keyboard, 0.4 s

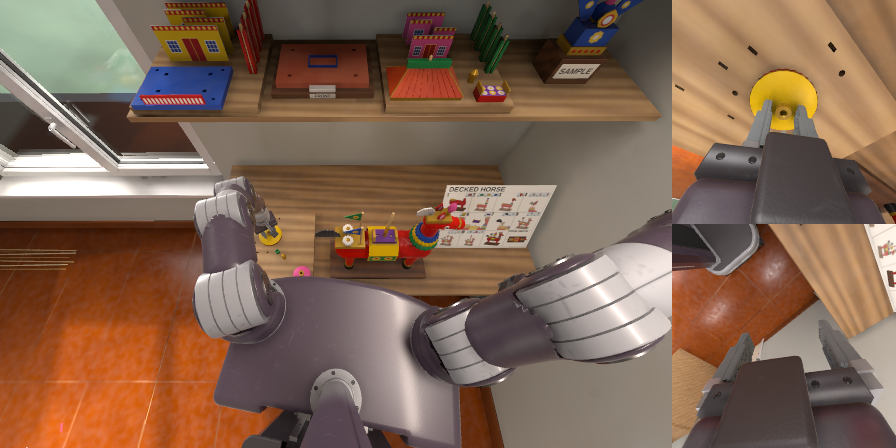R 464 750 136, 1 100 1, 51 -2 86, 94. L -290 1010 478, 0 100 1, 86 0 50, 34. Base. Camera 1072, 0 89 46, 100 0 0

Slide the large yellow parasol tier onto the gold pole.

L> a1 r2 x16
